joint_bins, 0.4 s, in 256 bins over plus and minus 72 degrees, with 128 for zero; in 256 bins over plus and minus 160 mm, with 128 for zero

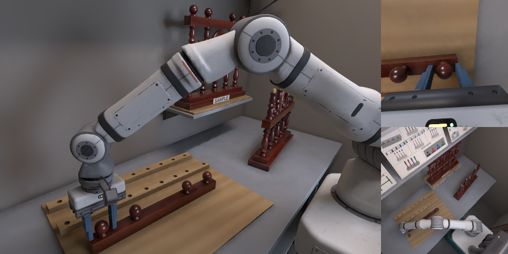R joints -45 55 74 0 51 52, 524 469 58, -1 0 -100, 12 99 0, 46. Torso joints 507. Base. Camera 94 684 494, 59 -72 -36, -76 -65 6

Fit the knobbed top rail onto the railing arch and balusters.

128 127 128 128 129 128 122 128 128 128 128
